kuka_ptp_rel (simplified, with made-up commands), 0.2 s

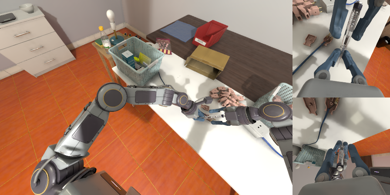R joints 123 16 19 55 -29 -74 -104, 512 -142 124, -9 53 -84, -77 -58 -28, 34. L joints 113 3 48 72 -4 -24 118, 500 -106 83, 20 -79 -58, -97 -26 3, 4. Torso joints 252. Base. Camera 215 37 559, 42 28 -87, 55 -83 0

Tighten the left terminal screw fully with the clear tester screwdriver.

R: PTP_REL {A1 3.39, A2 -2.38, A3 -5.40, A4 3.88, A5 -2.90, A6 5.22, A7 -3.81}
L: GRIP(0.0)
